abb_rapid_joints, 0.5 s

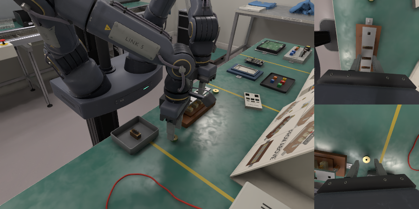R joints 6 42 28 97 -45 60 -151, 480 -117 44, 0 1 -100, 27 -96 -1, 46. L joints -26 37 0 100 -22 54 -50, 437 48 76, 0 0 -100, 100 -1 0, 33. Torso joints 497. Base. Camera 741 -479 461, -55 60 -59, 74 68 0
T_ROB_R: MoveAbsJ [6.0,42.4,28.1,96.8,-44.7,59.9,-150.8], vmax, fine, tool0;
T_ROB_R: g_MoveTo 45.7;
T_ROB_L: MoveAbsJ [-25.8,36.6,-0.4,100.3,-22.4,54.0,-50.2], vmax, fine, tool0;
T_ROB_L: g_MoveTo 33.0;
Set_torso [496.6];
Set_base [0.0,0.0,0.0];

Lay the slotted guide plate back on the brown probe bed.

T_ROB_R: MoveAbsJ [5.8,42.5,28.1,96.7,-44.6,59.9,-150.5], vmax, fine, tool0;
T_ROB_L: MoveAbsJ [-25.7,36.3,-0.4,100.6,-22.4,54.0,-50.4], vmax, fine, tool0;
T_ROB_L: g_MoveTo 19.8;
Set_base [0.1,-0.1,0.0];
